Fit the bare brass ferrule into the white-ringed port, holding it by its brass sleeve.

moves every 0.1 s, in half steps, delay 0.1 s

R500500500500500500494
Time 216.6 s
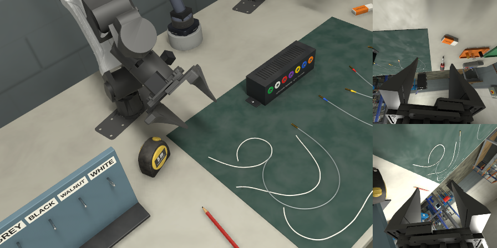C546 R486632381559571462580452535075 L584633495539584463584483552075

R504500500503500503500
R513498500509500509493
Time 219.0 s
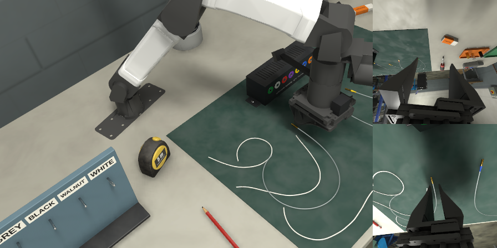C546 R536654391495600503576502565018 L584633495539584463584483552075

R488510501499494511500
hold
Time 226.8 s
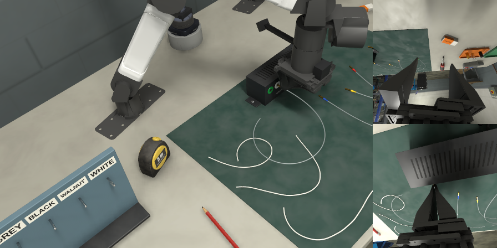C546 R531649414492599509573499569003 L584633495539584463584483552075

hold
hold
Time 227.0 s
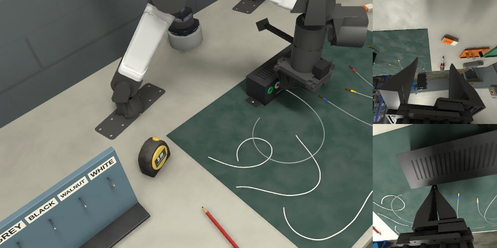C546 R530649414492599509573500569003 L584633495539584463584483552075

R482480525506502505500
R490478531510502498500
R488476536512502497500
R482476540514502498500
R475476546515500500500
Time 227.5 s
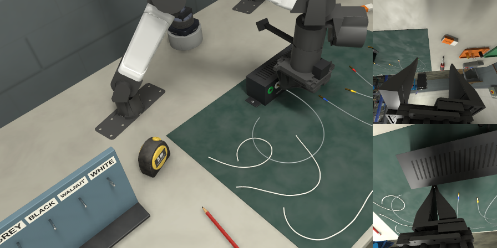C546 R530649415492599509573500569003 L584633495539584463584483552075

R469474549516500503500
R461472557521500507500
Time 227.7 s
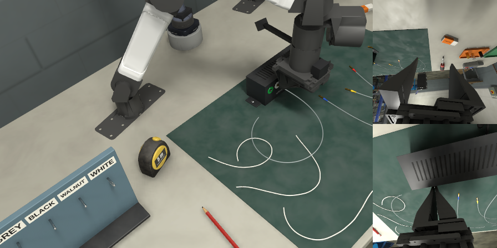C546 R530649415493599509573499568003 L584633495539584463584483552075

R452470562524500511500
R456470559
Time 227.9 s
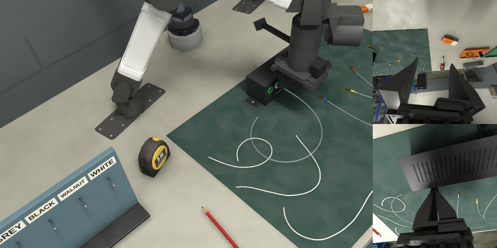C546 R529649416494599510573498568003 L584633495539584463584483552075

R456470559523500513500
hold
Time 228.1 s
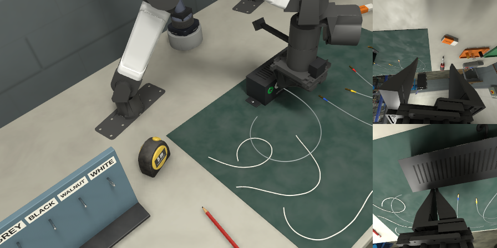C546 R529649416495599510573497569003 L584633495539584463584483552075

hold
R473488521512500512500
R489504491501498507500
R497508479498498505500
R500510476496498505500
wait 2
R500502491499498502500
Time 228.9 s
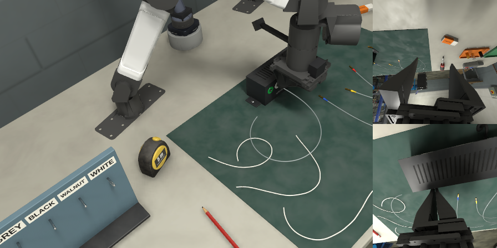C546 R529649415495599509573498568003 L584633495539584463584483552075

R500496500500500500517
R501494503501500498500
hold
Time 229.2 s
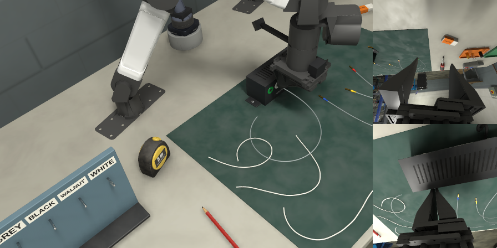C546 R530649415495599509573497568005 L584633495539584463584483552075

hold
R501490498
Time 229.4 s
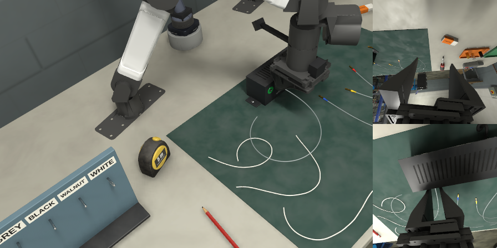C546 R530649415495599509573497568020 L584633495539584463584483552075

R510468492499498488500
R518442484497494477500
R522430481497490468500
R520418480499486458500
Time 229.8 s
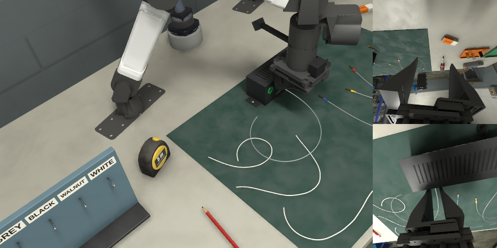C546 R530649415496599509573496569020 L584633495539584463584483552075

R521412479497484448500
R518418480497480444500
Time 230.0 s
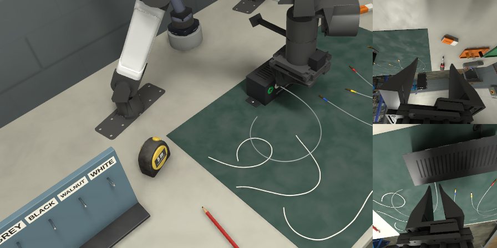C546 R531643413504600508571492570020 L584633495539584463584483552075

R512430483495478443500
R514438484493476442500
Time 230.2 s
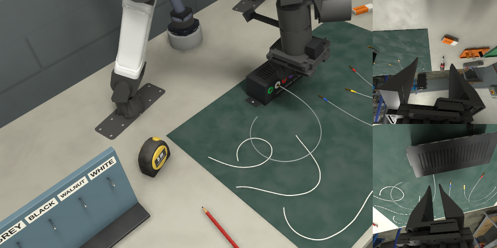C546 R531637412515599508567484573020 L584633495539584463584483552075

R514444484492476439500
R513444486489474438500
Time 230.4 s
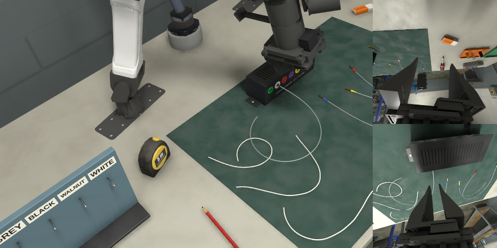C546 R530634411525597507562479576020 L584633495539584463584483552075

R513446486487474437500
R511448490485474436500
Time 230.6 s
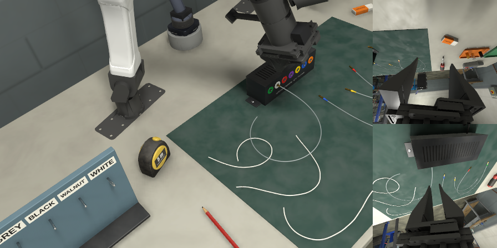C546 R529631410536593506556473579020 L584633495539584463584483552075

R509450491483474435500
R506452492481474436500
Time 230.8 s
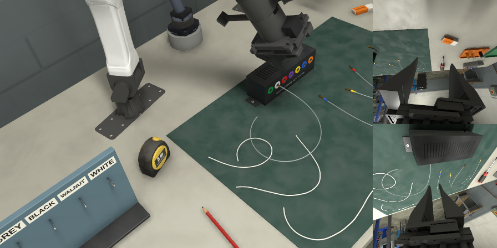C546 R528629410546588506548469582020 L584633495539584463584483552075

R506454492481476441500
R509456495479478444500
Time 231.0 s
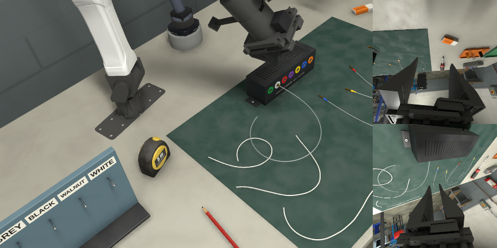C546 R527627409556582505541467585020 L584633495539584463584483552075

R509462495481480450500
R509468495483482455500
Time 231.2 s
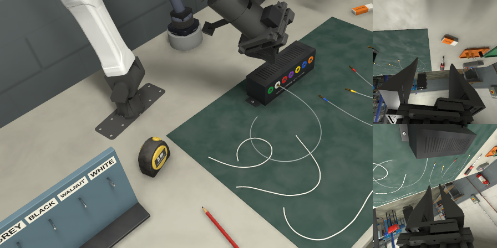C546 R526625409565576504533466588020 L584633495539584463584483552075

R509472495484484462500
R509474495488486468500
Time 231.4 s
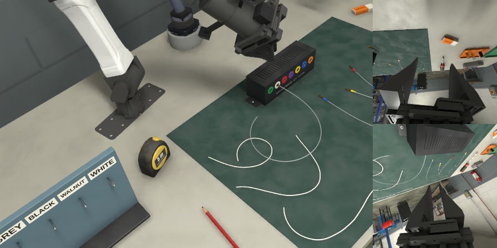C546 R525623409571571504528467590020 L584633495539584463584483552075

R509478495489488475500
R508480497
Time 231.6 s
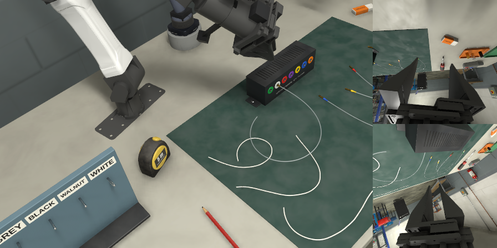C546 R526623409574567504524468592020 L584633495539584463584483552075

R507484499494494484500
hold
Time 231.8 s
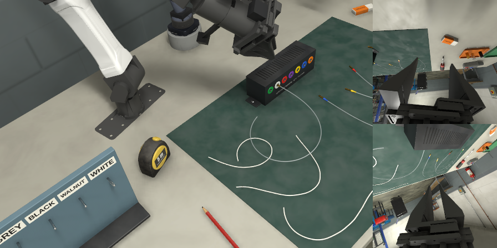C546 R526622408576565504522468592020 L584633495539584463584483552075

hold
hold
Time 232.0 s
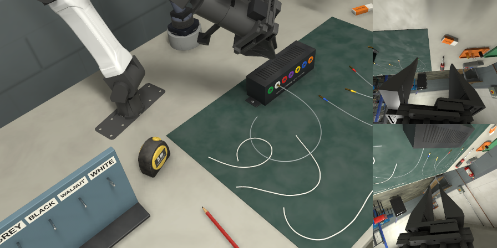C546 R526621408577564504522469592020 L584633495539584463584483552075

hold
hold
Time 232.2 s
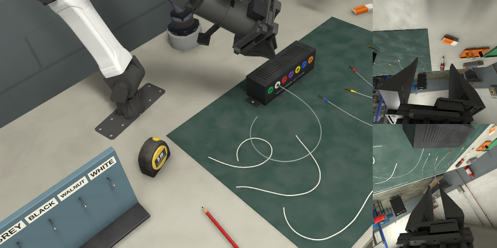C546 R526621408577563504521469592020 L584633495539584463584483552075

hold
R502492501
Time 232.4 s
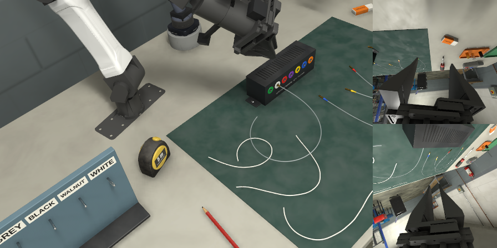C546 R526621408577563504521469593020 L584633495539584463584483552075

hold
hold
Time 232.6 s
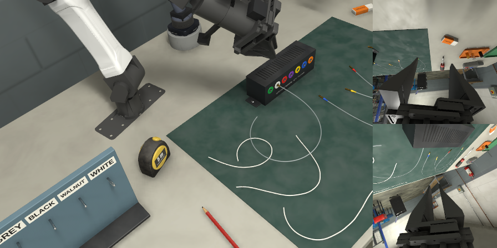C546 R526621408577563504521469593020 L584633495539584463584483552075

hold
hold
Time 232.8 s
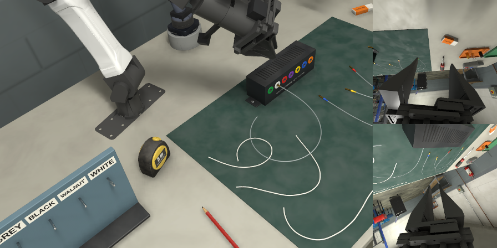C546 R526621408577563504521469593020 L584633495539584463584483552075

done
